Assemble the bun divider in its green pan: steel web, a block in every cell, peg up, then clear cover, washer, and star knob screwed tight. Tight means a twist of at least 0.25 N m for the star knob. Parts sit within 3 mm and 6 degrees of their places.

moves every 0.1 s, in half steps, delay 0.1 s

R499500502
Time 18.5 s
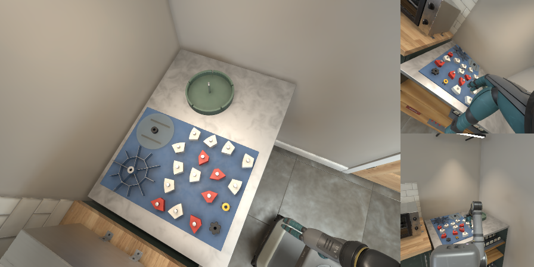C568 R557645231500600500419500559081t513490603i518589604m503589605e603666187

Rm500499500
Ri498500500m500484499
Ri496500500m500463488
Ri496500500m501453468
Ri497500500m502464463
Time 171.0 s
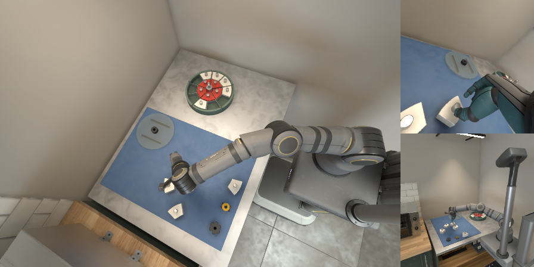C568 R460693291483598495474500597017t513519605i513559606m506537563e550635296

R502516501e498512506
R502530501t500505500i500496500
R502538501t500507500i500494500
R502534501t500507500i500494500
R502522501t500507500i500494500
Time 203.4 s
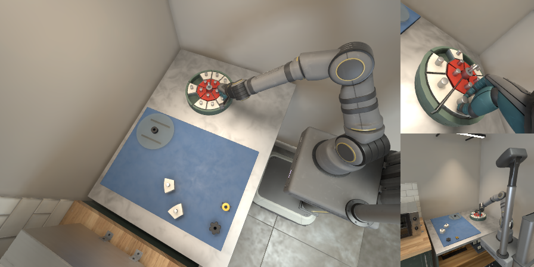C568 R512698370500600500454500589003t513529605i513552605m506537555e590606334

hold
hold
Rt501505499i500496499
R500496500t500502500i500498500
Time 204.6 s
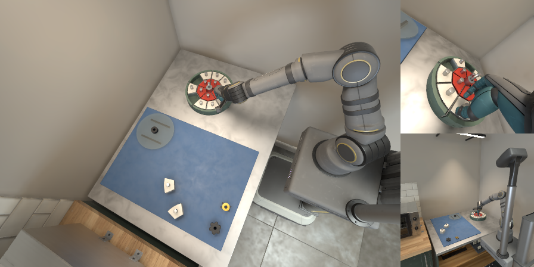C568 R506690361498600499453500588014t512521605i513559606m506537557e590604331

R424494378492492512500m500500504
R426496379492492512500
R424496378491492514500m500500502
R426496379492492512500
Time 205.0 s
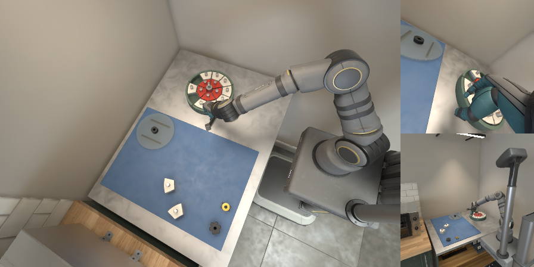C568 R494689341492600495449500586016t512520605i513559606m506537561e583605328

R424498378492490512500e447524476
R426498379492490512500e445530476
R424498378491492514500e444534471
R426496379491492514500e444536465
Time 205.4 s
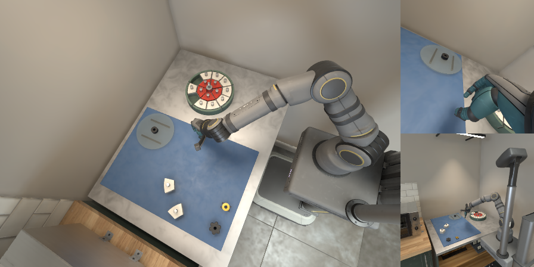C568 R481689321486599490445501584016t512520605i513559606m506537562e574609324

R424496378491492514500e442538458
R426496379492490512500e442540453
R425496381492490512500e443544448
R426496379491492514500e443550441
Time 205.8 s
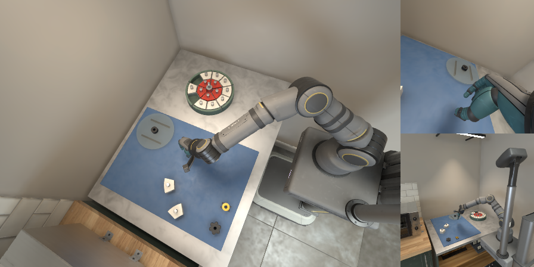C568 R468688300480597485441501581016t512520605i513559606m506537562e565615317

R425498381492492512500
R427500381492494510500
R435508397495496509500
R449514418
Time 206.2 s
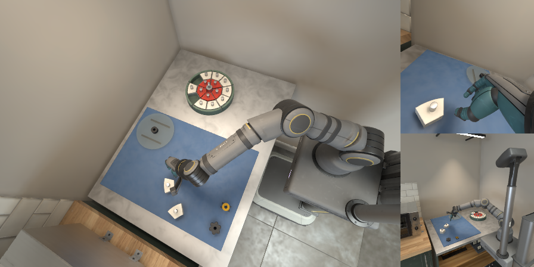C568 R456688280475595480438501578016t512520605i513559606m506537562e555624307

R468518451499498504500
R484520478
R496516494
R500514500
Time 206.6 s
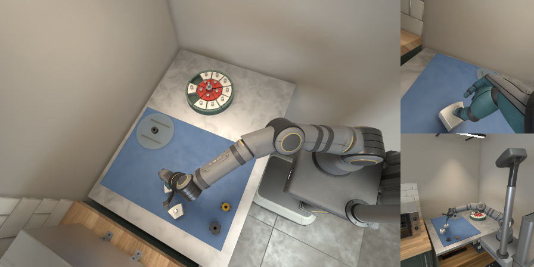C568 R450691272474594479437500578016t512520605i513559606m506537562e551632297

R501510503
R501506503
hold
hold
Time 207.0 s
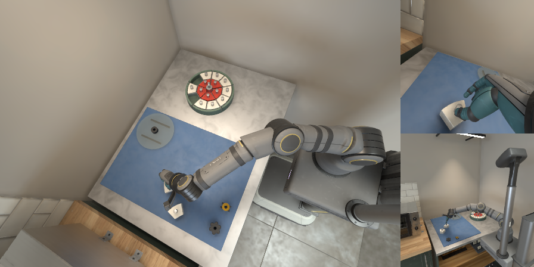C568 R450693272474594479437500578016t512520605i513559606m506537562e551633297

hold
R501516503
R501532503t500505500i499497500
R501542503t500507500i499495500
R501536503i500494500
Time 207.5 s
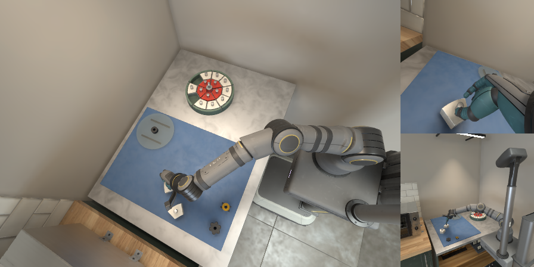C568 R450696272474594479437500578013t512522605i513558606m506537562e550634296

R502524501t500507500i500494500
Rt500507500i501494500
Rt500507499i501494500
R501500503t501504498i501495498
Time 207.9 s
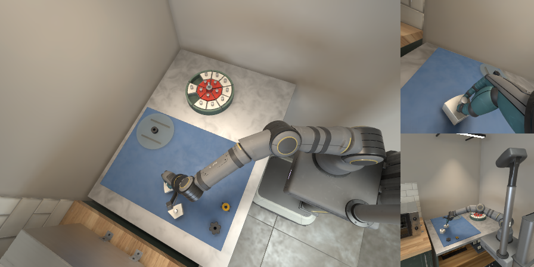C568 R450700272474594479437500578004t513528606i513552606m506537562e550636296

Rt501507497i501492497m500500498
Rm500500497
Rt500508498
Rm500500497
R501484503
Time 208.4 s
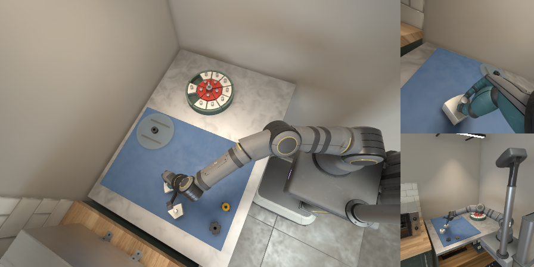C568 R450700272474594479437500578003t513528605i513551605m506537560e550636296

R501460503
R506438521m500500497e511468525
R514426553500496500500e521450551
R523436592500494500500e533442580
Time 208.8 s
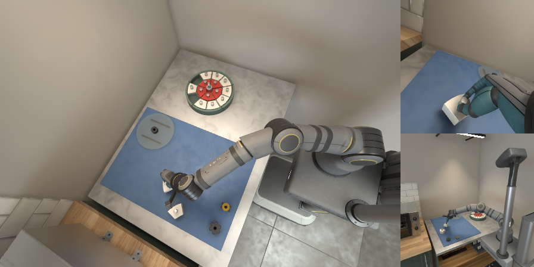C568 R451694273474594479437500578004t512528605i513551605m506537557e550634297

R528454619500488500500
R533472631500486500500
R533484635498484499500
R535490638498484499500
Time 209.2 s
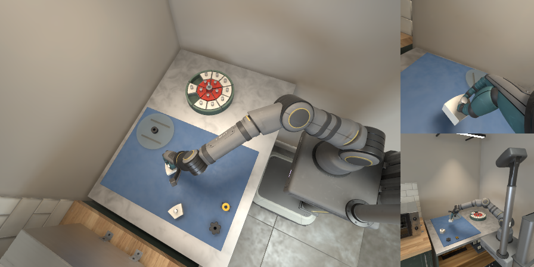C568 R455687291475594477432500574003t512528605i513551605m506537556e556624311

R534492640500484500500e556484586
R537494638500484500500
R535494638500484500500
R535494638500482500500
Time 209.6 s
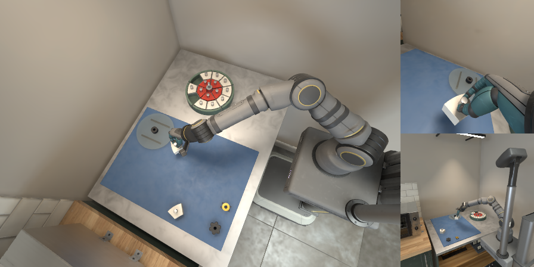C568 R461686314477594475426500567003t512528605i513551605m506537556e565621325

R535492638500482500500
R535492638500484500500e550532573
R534492640500484500500
R534494640500484500500
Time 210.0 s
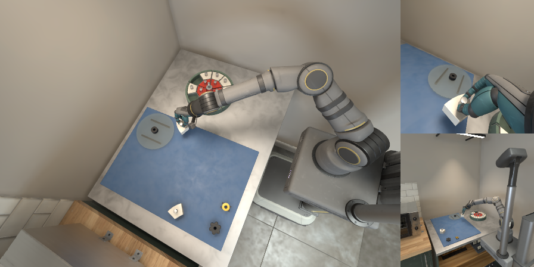C568 R466685336480594473420500560003t512528605i513551605m506537556e574622336

R534494640500482500500
R535494638500484500500
R535496638500486500500
R531504624500490500500t502508498m500500499
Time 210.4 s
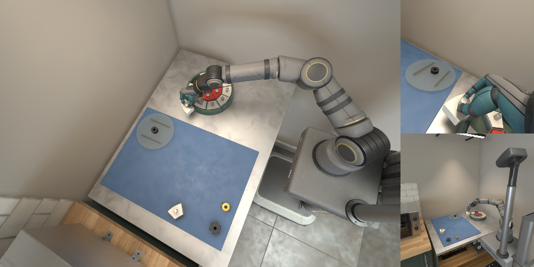C568 R472684359483594471415500552003t512528605i513551605m506537556e580631346

R527514604500492500500e498558514
R519522571
R510524539
R505520516
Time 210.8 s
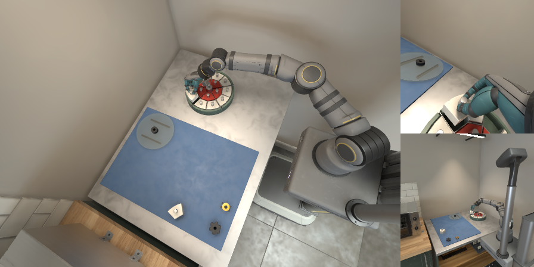C568 R476686375484594470412500548003t513528605i513551605m506537555e580640349

R501516503
R500512500
R500508500
hold
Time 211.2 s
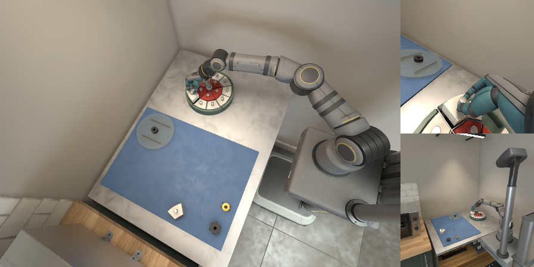C568 R476689376484594470412500548003t513528605i513551605m506537555e580643349

hold
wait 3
R501498498
hold
hold
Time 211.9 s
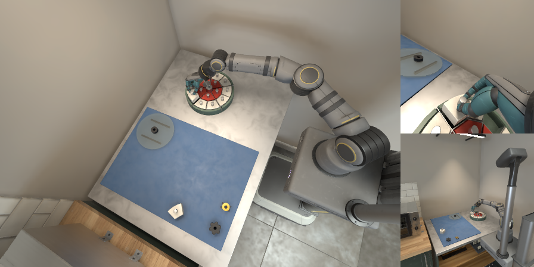C568 R476690376484594470412500548003t513528605i513551605m506537555e580643349

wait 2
R502502501499502502500
R502504501497506501500
R502508501
R503510499
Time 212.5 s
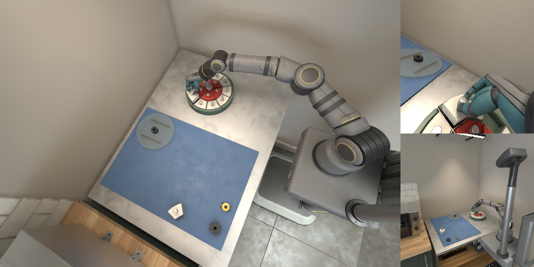C568 R476690376483594470413500549003t513528605i513551605m506537555e581643349

R503512499
R502514501
R500514500
R500514500
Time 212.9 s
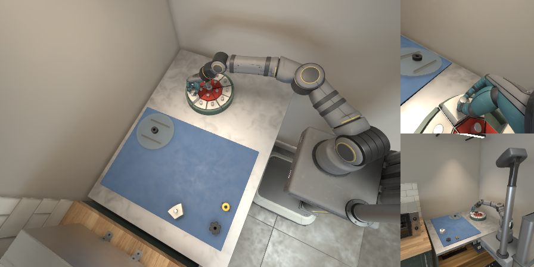C568 R477692376483594469414500550003t513528605i513551605m506537555e581643350

R500514500
R500514500
R500514500
R500514500
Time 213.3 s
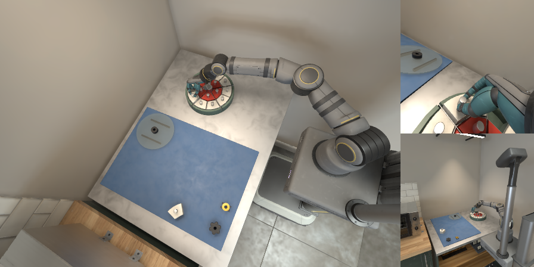C568 R477695376483594469414501550003t513528605i513551605m506537555e581644350

R500514500
R502512501
R502508501
hold
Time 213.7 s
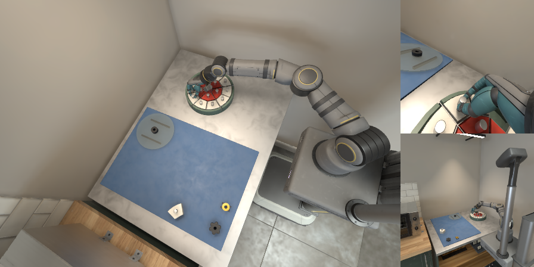C568 R476697376483594469414500550003t513528605i513551605m506537555e581645350

hold
hold
R500498500t500504499i501497499
R500496500t500499500i500499500
R500494500i500501500
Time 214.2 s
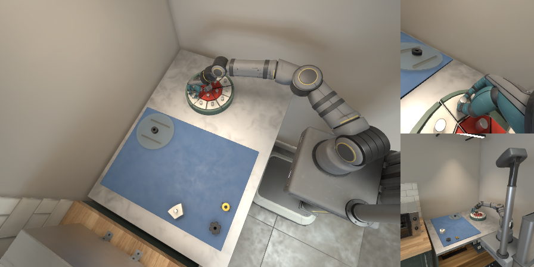C568 R477698376483594469414500550004t513528605i513552606m506537555e581645350

R499490497t500498500i500501500
R499472489t500498500i500502500
R496456473t501497500i500503500
R492454436499504502500t500492500i500507500m500500502
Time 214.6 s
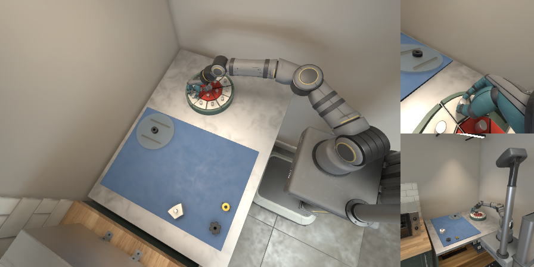C568 R476695375483594469414500550007t513526605i513554606m506537555e581645350

R487464399497510501500t500494500i500505500e515434492
R484480369495516503500m500500505e513420481
R484490356494522504500t500499499m499500505e497412465
R485496352492526506500m499500505
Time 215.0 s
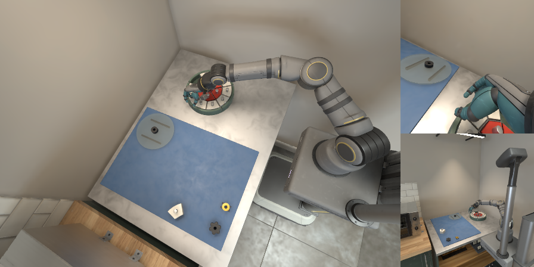C568 R474690359480593469417500555016t513520605i513559606m506537558e583635349

R487498353492528506500m500500502
R487498355489530507500m500500502e462416418
R485496354491530508500m500500501e459432413
R485496354491532508500e458452417
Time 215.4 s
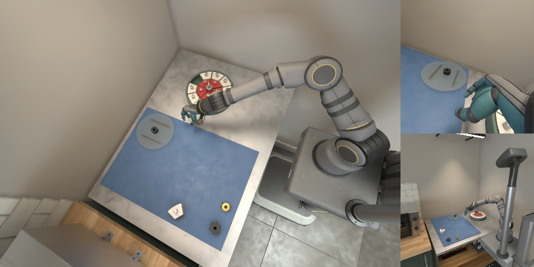C568 R471689335472591470426500568016t513520604i513559606m505536562e579619338

R483496353491532508500e456470422
R483496353491532508500e454484428
R483496353493530508500e451498431
R485496354495530509500
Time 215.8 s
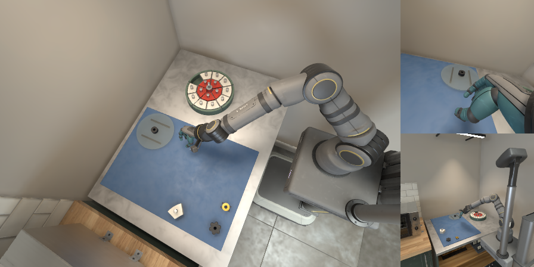C568 R468689311463588471439500579016t513520604i513559606m505536562e572613325

R485498354494530511500
R485498354494532511500
R484498351494530511500
R484498351495530509500
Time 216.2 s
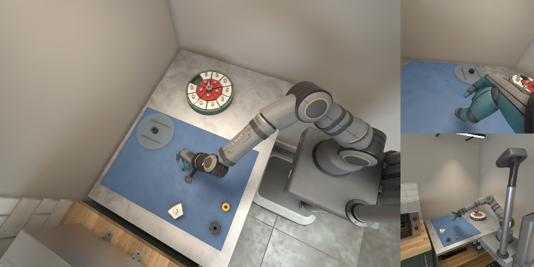C568 R465688287453585476454500589016t513520604i513559606m505536562e563615313

R485498352495530509500e450556397
R485498354497528510500e457564389
R486500356498522508500e465570383
R488508376498516506500e477568391
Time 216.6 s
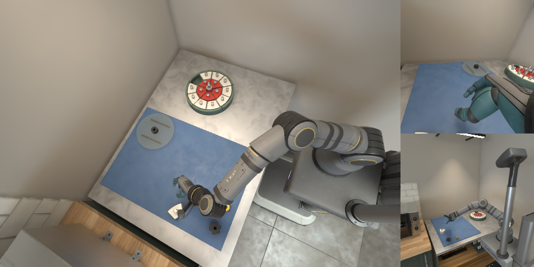C568 R462688262446582482469500595016t513520604i513559606m505536562e555623297

R490516402
R494520441
R497520472
R499516491
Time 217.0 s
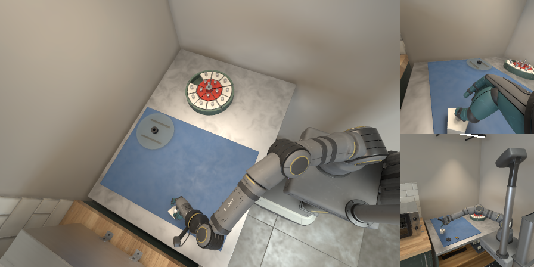C568 R460691247444581485474500597016t513520604i513559606m505536562e552633281

R500514500
hold
R501506503
hold
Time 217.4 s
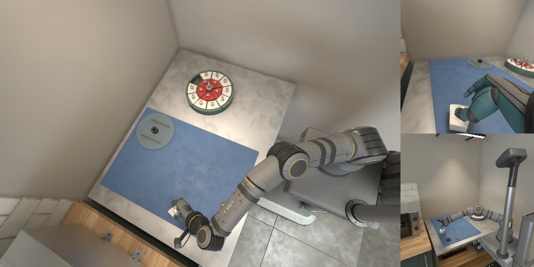C568 R460693246443581485474500597016t513520604i513559606m505536562e552635280

hold
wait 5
R501500504
hold
hold
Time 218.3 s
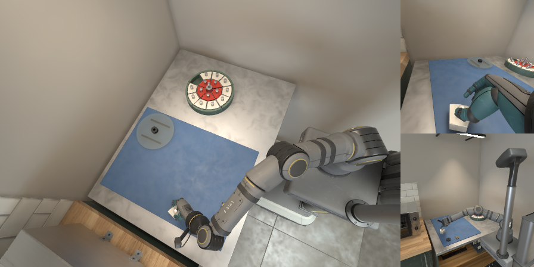C568 R460693246443581484474500597016t513520604i513559606m505536562e551635280

R501498503
hold
R502500501
R502516501
R502532501t500502500i500496499
R502538501t500504500i500494499
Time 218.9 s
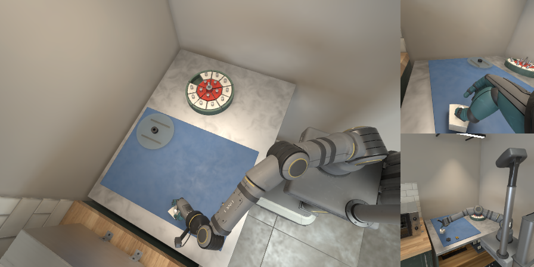C568 R460694246443581484474500597016t513520604i513559606m505536562e551635280

R500532500t500504500i500494500
R502520501t500504500
Rt500503500i500496500
R501502503t500503500i500495500
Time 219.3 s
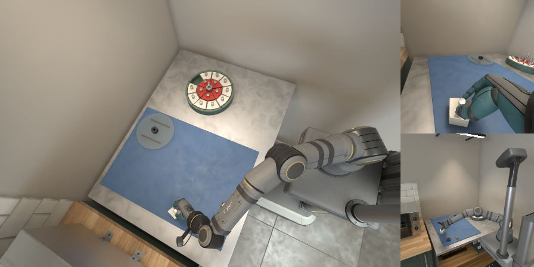C568 R460700246443581485474500597009t513523604i513554606m505536562e551638279

Rt499503500i500495500
Rt499504500
Rt500501500i501497499
Rt501506498i501493497m500500498
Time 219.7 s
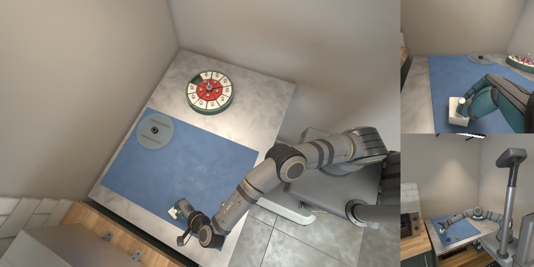C568 R461700246443581485474500597005t513526605i513550606m505537562e551638279

Rm500500497
R499484502t501507498i501493498
R499458502m500500497
R503430518
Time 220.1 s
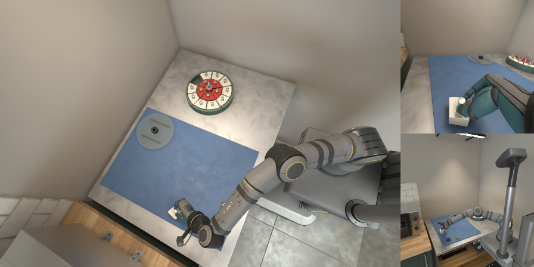C568 R460699246443581484474500597004t513526604i513549605m505537560e551638279

R507410544m500500497e510438547
R512416580500498500500
R516438613500496500500
R518466632500494500500m500500498
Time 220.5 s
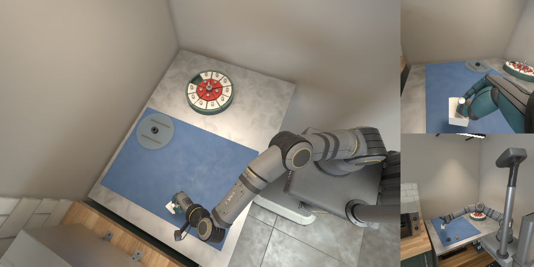C568 R461686254443581484474500596005t513526604i513549605m505537557e552629285

R520486643500492500500
R520496645501492498500e542448596
R521498648501492498500e546456591
R521498648501492498500e548462583
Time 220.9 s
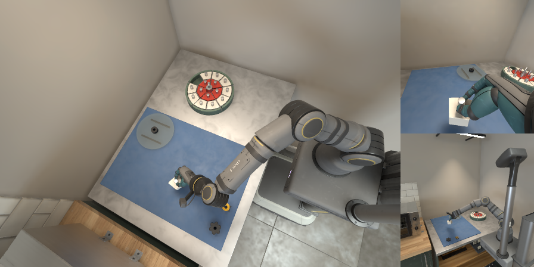C568 R464684277444581482469500595005t513526604i513549605m505537555e558617301

R521498648500492500500e553464574
R521498648500492500500e553468568
R521498648500492500500e551474561
R521498648500492500500e551480557
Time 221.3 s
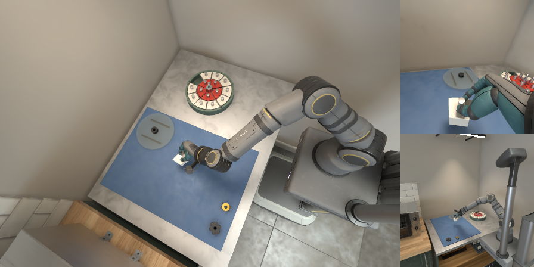C568 R467684300445581479465500594004t513526604i513549605m505537555e566611315

R521498646500492500500
R521498646500492500500
R519498647500492500500
R519498647500492500500
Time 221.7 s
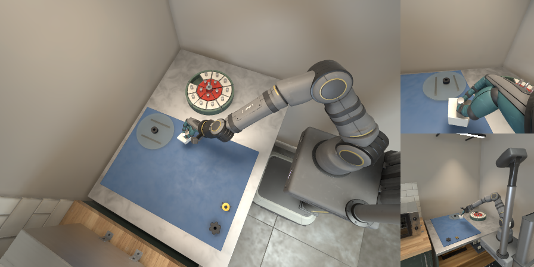C568 R471684324446581477461500592004t513526604i513548605m505537555e575609323

R519498647500492500500
R521498648500492500500
R521498648500492500500e529526554
R520498645500492500500e532540563
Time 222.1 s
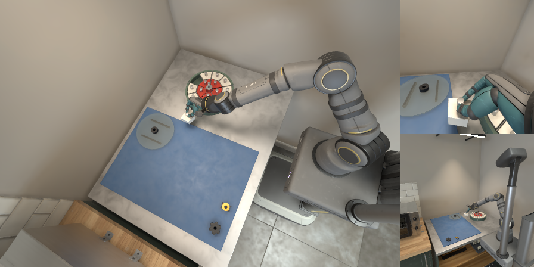C568 R474684348447581474456500590004t513526604i513548605m505537555e580609330

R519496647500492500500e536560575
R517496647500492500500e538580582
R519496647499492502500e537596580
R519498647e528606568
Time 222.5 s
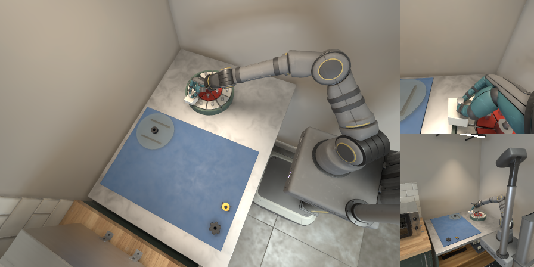C568 R477683372449581472452501588004t513526604i513548605m505537555e586618342

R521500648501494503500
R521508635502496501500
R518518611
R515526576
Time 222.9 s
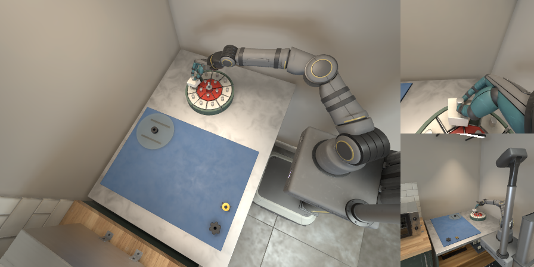C568 R480684395449581470450501586003t513527604i514547605m505537555e588636352

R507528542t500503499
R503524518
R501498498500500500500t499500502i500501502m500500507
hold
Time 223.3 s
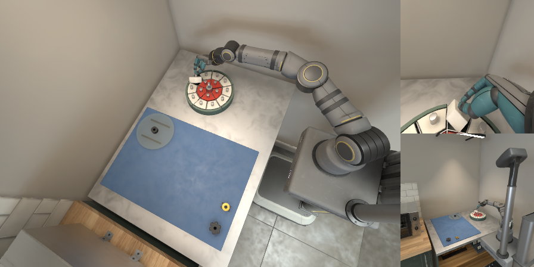C568 R481688402449581470450500586000t514532603i514543604m505537555e585644352

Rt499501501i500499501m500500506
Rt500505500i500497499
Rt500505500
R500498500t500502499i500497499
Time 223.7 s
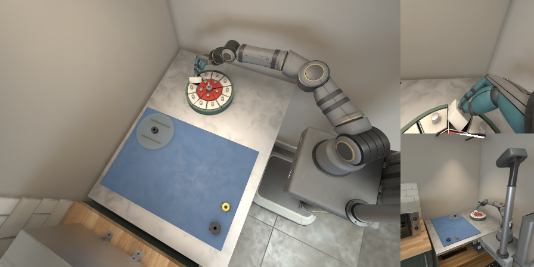C568 R481686402449581470449501586000t513533605i514543605m505537562e586643352

R514492496t500499499i500499500
R533484490t500493500i499507501
R542482487504492493500t500488500i499514500
R538486487509482484500t500488500i499514499
